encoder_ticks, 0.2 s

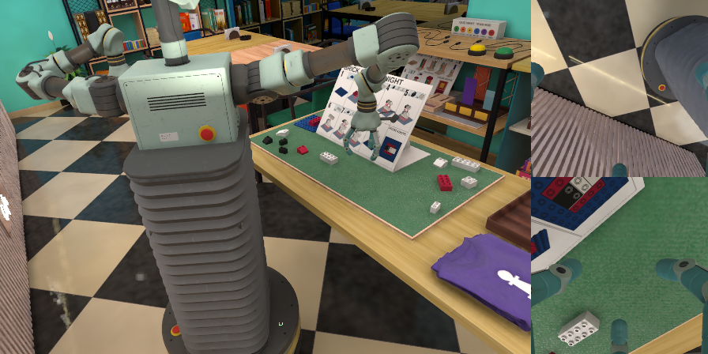R joints 49 122 -87 129 -110 61 30, 134 -536 83, 0 1 -100, -80 61 1, 77, tips 0 -47 147, 40 23 147, -40 23 146. L joints 91 64 -66 131 -125 138 -72, 343 294 252, 0 0 -100, 0 -100 0, 142, tips 0 82 147, 71 -41 147, -71 -41 147. Torso joints 316. Base. Camera -985 -262 702, 85 5 -52, 0 -100 -10
2608,3439,1060,3519,798,2742,2385,77,0,-47,147,40,23,147,-40,23,146,3082,2773,1294,3543,622,3616,1229,142,0,82,147,71,-41,147,-71,-41,147,316,0,0,2048

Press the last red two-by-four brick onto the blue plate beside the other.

2617,3525,952,3422,922,2652,1983,77,0,-47,147,40,23,147,-41,23,147,3083,2772,1294,3542,622,3617,1229,142,0,82,147,71,-41,147,-71,-41,147,316,0,0,2048
